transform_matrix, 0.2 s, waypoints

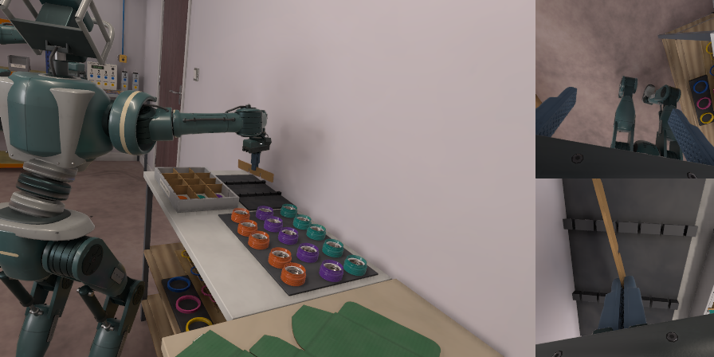R 481 -521 112, 6 -7 -100, -77 63 -9, 2. L 359 211 301, 0 0 -100, 0 -100 0, 110. Base. Camera -888 -662 499, 95 6 -30, 10 -98 15
right matrix: -0.632 -0.773 0.058 0.481 -0.775 0.629 -0.067 -0.521 0.015 -0.087 -0.996 0.112; gripper: 0.002
left matrix: 1.000 0.001 -0.001 0.359 0.001 -1.000 -0.001 0.211 -0.001 0.001 -1.000 0.301; gripper: 0.110
base: 0.000 0.000 0.000

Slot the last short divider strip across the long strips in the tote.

right matrix: -0.487 -0.872 0.050 0.455 -0.873 0.485 -0.055 -0.501 0.024 -0.070 -0.997 0.112; gripper: 0.000
left matrix: 1.000 0.001 0.000 0.359 0.001 -1.000 -0.001 0.211 0.000 0.001 -1.000 0.301
base: 0.000 0.000 -0.001
